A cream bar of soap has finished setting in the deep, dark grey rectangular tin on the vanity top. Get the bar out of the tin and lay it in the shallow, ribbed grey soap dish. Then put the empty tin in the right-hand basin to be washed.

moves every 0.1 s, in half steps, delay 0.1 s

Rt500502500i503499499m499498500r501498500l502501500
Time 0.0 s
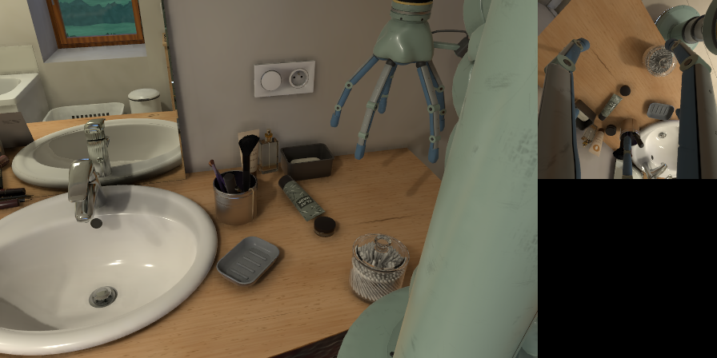C534 R555590420500600500402500479182t500400692i595469692m559581692r441581692l405469692e556486375

Rt500499499i506498498m497495501r503495501l506502501
Rt500510503m488483506r506492502l510503502
Rt500511503i503499498m488483505r506491502l510503502
Rt500511503m488483504r506492501l510503501
Rt500506502m487483503r505493501l508503501
Rt500506501m487483502r505493500l508503500
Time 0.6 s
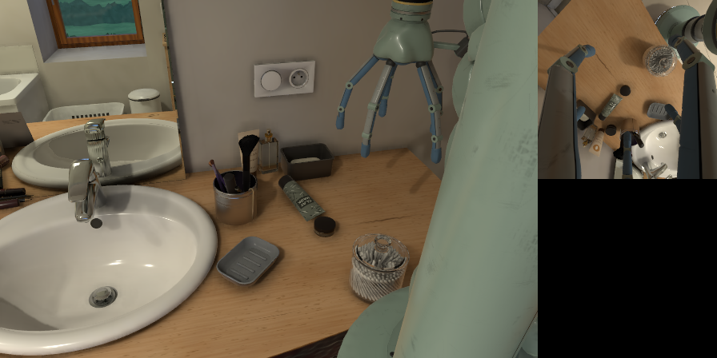C534 R555590420500600500402500479156t500411694i600467689m545562697r449570694l418473694e556486375

Rm487483501r505494500l508502500
Rt500504500m488483500r504494500l507502500
Rt500505500m488483498r504494499l507502499
Rt500506500m488483498r504494499l507502499
Rt500506500m488483497r504495499l506502499
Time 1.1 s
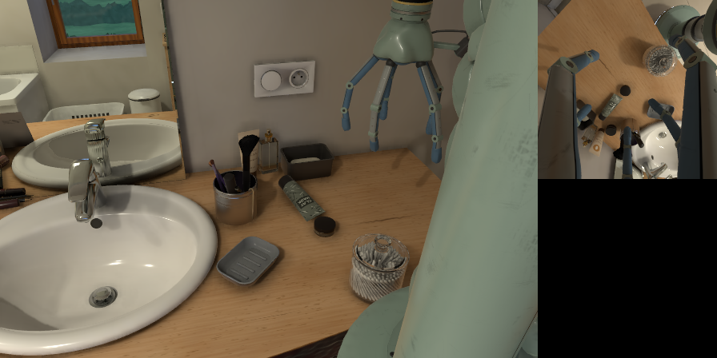C534 R555590420500600500402500479124t500418695i601467689m527538699r455561694l428477694e556486375

Rt500506500m488484496r504494499l507502499
Rt500506500m488484495r504494499l506502499
R498504506500504500500t500506499m488484494r503496499
R496508515502512501500t500506499m489485493
R491516529506524502500t500507499m489485492
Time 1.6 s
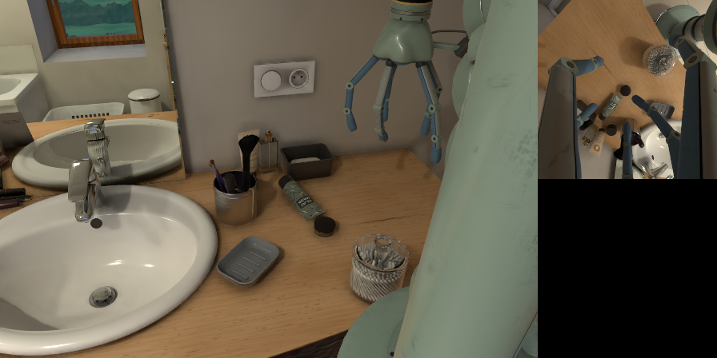C534 R555590421500600500402500481084t500430695i601467689m506509692r463551692l440480692e556486375

R487524544509536502500t500509498m489485491
R483532559512546505500t500510498m490486490
R480540569512554507500t500509498m490486490
R480544572514560509500m490487489
R479546576514562509500t500503499m492489489
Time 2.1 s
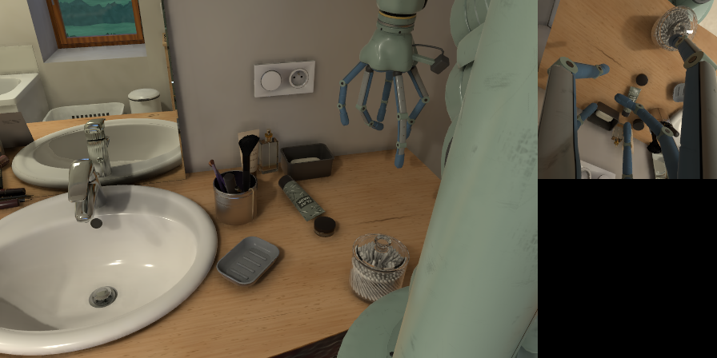C534 R551597434498600507401496516079t500444692i601467689m490486678r463551692l440481692e553493383

R478542577514562511500m495492491
R478544577514562514500m497495493
R479544576514560514500m498497493
R479546573513560516500m498498494
R478542577513560519500m498498494
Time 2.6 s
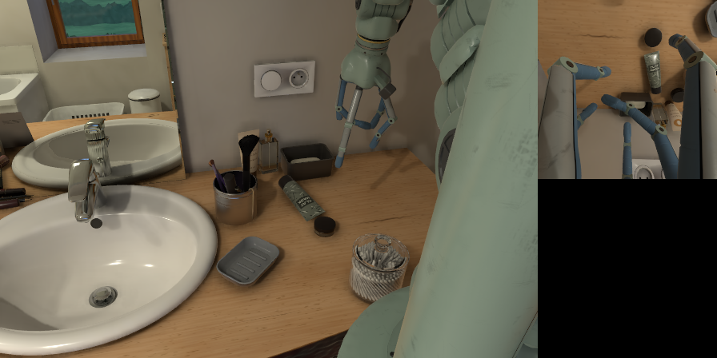C534 R546610456495598520427483566087t500447691i601467689m480473663r463551692l440481692e549506395

R477544575515560520500m499498494
R476544576513560521500m499498494
R477544575512560523500m499498494
R480542572512554523500m499498494
R482536563512546520500m499499494
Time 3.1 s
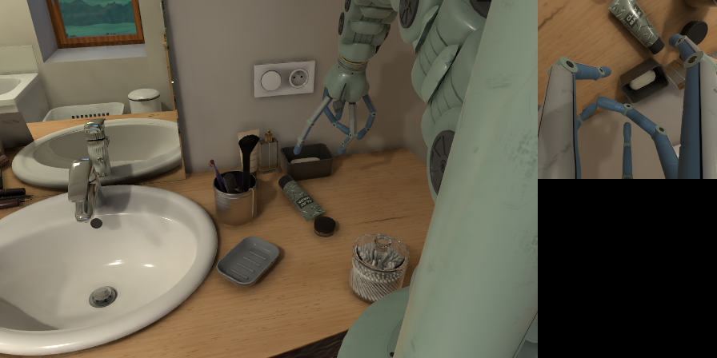C534 R539621477493594532477467592090t500447691i601467689m478470653r463551692l440481692e547522405

R485528547509536515500m499499494
R491518534507526511500m499499494
R496508517505514507500m499499494
R499504504m499499494
Rm500499494
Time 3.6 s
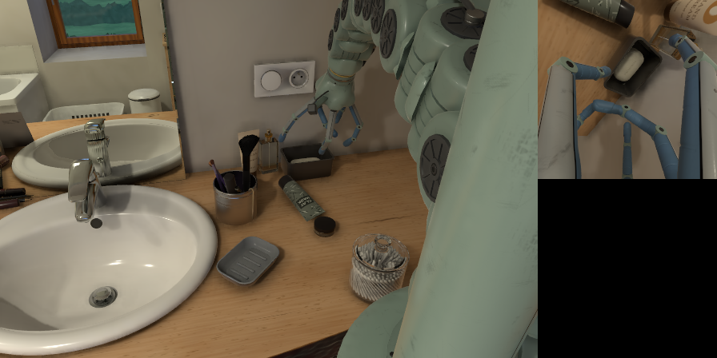C534 R536627489492591540510461591091t500447691i601467689m477468644r463551692l440481692e544533410

Rm500500494
Rm500500494
R500506500m500500494
R499512502m500500494
R499522504m500500494
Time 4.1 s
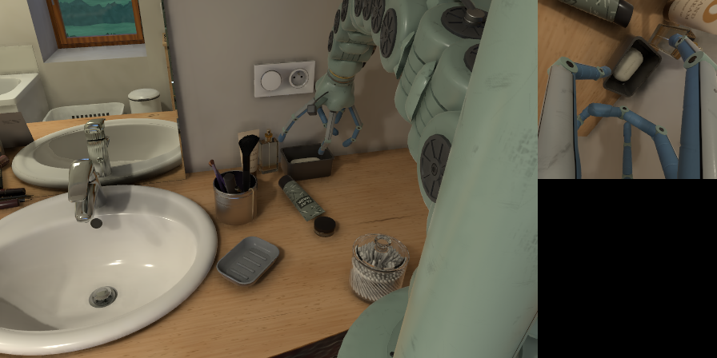C534 R536627489491591541510460591092t500447691i601467689m476467634r463551692l440481692e544533410

R496532507m500500494
R495542509m500500494
R495548512m500501494
R497550510m501501494
R496550507m501501494
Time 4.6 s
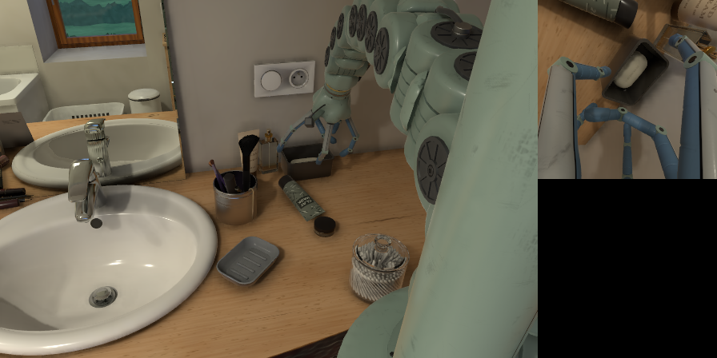C534 R535637491491591540510460591092t500447691i601467689m476467624r463551692l440481692e543542413

R496538507m501501495
R498532506m500500496
R499528504m500500498
R499524504
R500516503
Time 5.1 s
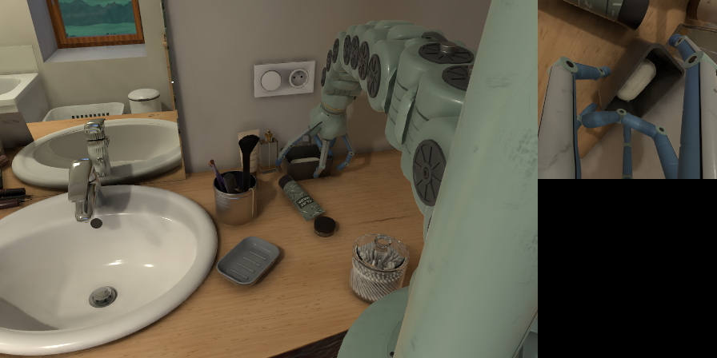C534 R534648493491591540510461591091t500447691i601467689m477468616r463551692l440481692e543552415

R500510500
R500506500
hold
hold
hold
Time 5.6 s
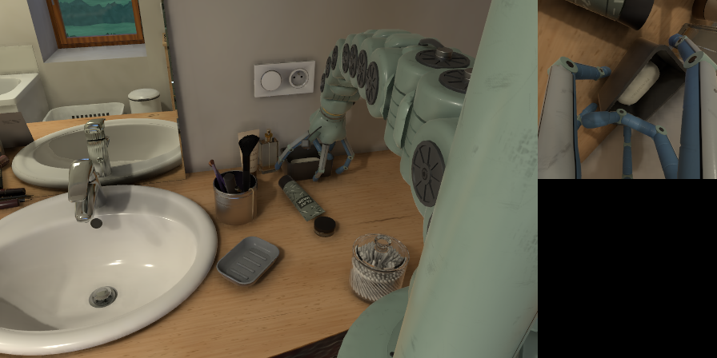C534 R534650493491591541510460591091t500447691i601467689m477468616r463551692l440481692e543555415

Ri492503502r510487500l514504500
Ri486504505r509488501l516505501
Ri483505505r507490502l512504502
Ri485505504r506492503l511504502
Ri485505503r506492502l511503501
Ri480506504r507490501l513504500
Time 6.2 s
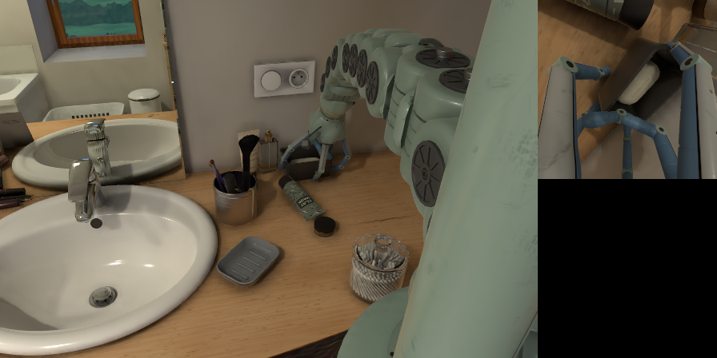C534 R534650493492591541510460591082t500447691i589471692m477468616r471540695l453485694e543555415

Rr507490500l512504500
Ri479507505
Rr507491499
Rr507492499l511503499
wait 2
R500496500
R499490502
R499476502500500503500
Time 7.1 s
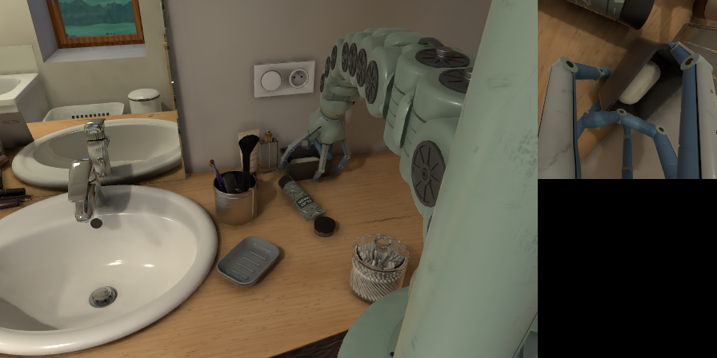C534 R534650493492591541509460591081t500447691i589471692m477468616r472539696l454485695e542554415

R500460500
R503442497
R501430496
R501432496499498502500
R501438496
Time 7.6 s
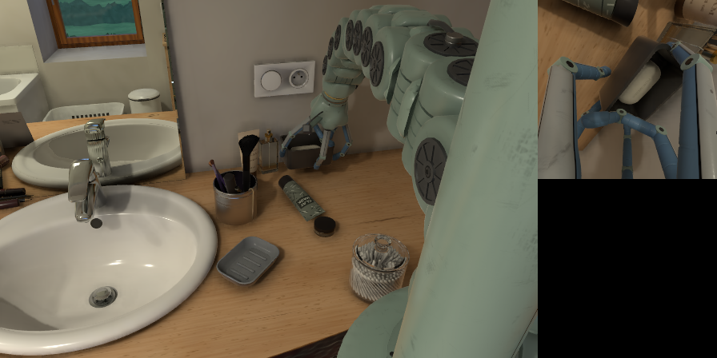C534 R534639493491591541510460591081t500447691i589471692m477468616r472539696l454485695e543544413

R501456496
R500472497
R500486500
hold
hold
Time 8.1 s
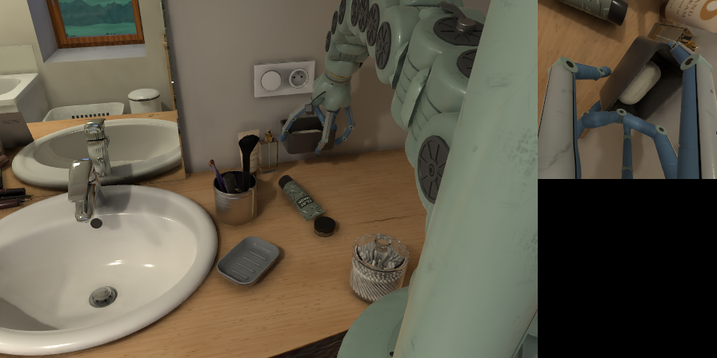C534 R534628492490591540509461591081t500447691i589471692m477468616r472539696l454485695e544536412

hold
R504498495499508504500
R509496489500516510500
R515492479499528517500
R521490471495540525500
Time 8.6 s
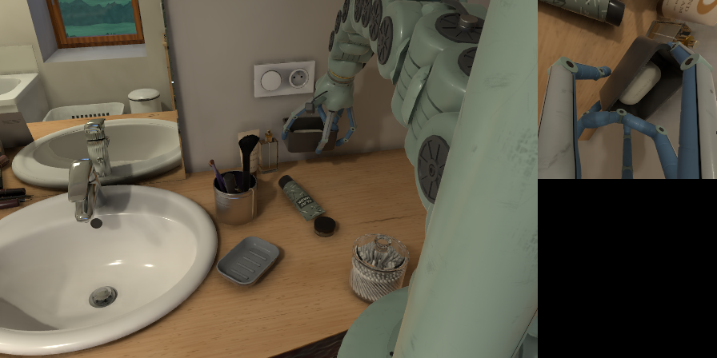C534 R536628490489591541519461590081t500447691i589471692m477468616r472539696l454485695e545535411

R529494462491550529500
R531494459491556534500
R533494457491560536500
R534498455489560535500
R534500455489560535500
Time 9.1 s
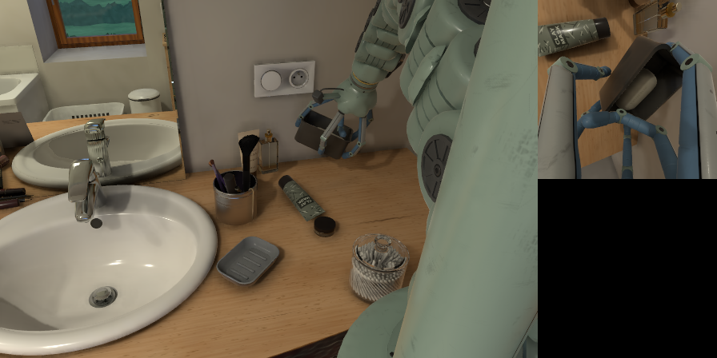C534 R543627480483589542569481569082t500447691i589471692m477468616r471539696l454485696e554527405

R534502455488558537500
R534506455486558535500
R534506458486558535500
R532508454484558536500
R534508455482556537500
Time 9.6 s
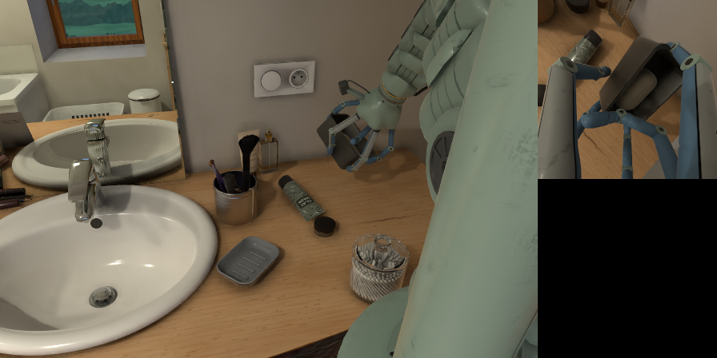C534 R552628468477587543596515521082t500447691i589471692m477468616r471539696l454485696e567523397

R533512457482556537500
R536512460484558536500
R534512458481556536500
R531516456480556538500
R531518459480556538500
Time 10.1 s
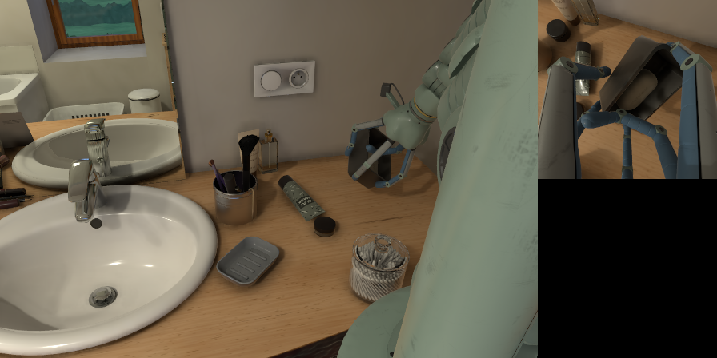C534 R559631457470585543585544471082t500447691i589471692m477468616r471539696l454485696e581524389

R530520460481554536500
R530524460481550536500
R529526462485546537500
R525526466494536536500
R521526471505524535500
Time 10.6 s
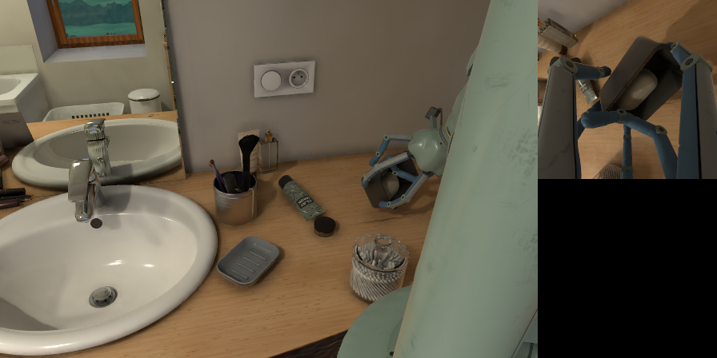C534 R568637446462580546537559428082t500447691i589471692m477468616r471539696l454485696e596530381

R519528477519512534500e555586436
R515530479529504531500e544596443
R515528479531502528500e532594461
R517522483532500527500e526588480
R514518486531500525500e518586497
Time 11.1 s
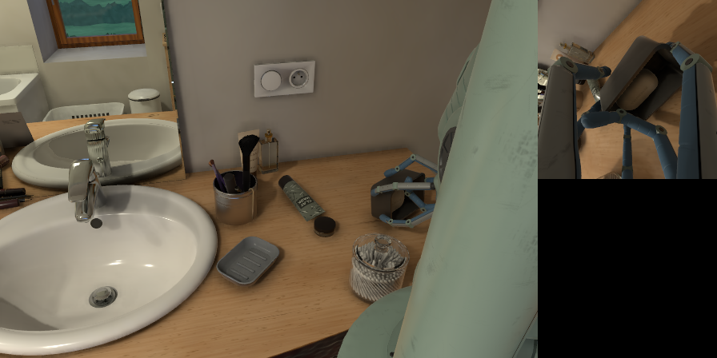C534 R571643441445554564510580440081t500447691i589471692m477468616r471539696l454485696e609552366

R513514487529500521500e513582503
R510508488528500520500e512576502
R510506488525500520500e516574503
R512508489523500519500e520574501
R509506489522500518500e516572500
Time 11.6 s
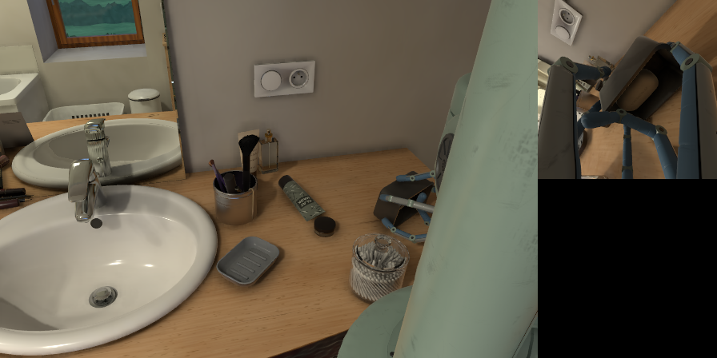C534 R574644439437525574493592462081t500447691i589471692m477468616r472539696l454485696e613573366

R506504489517500517500e514562496
R505504491514500514500
R505502494512500510500
R503502497508502506500
R498498499505502504500
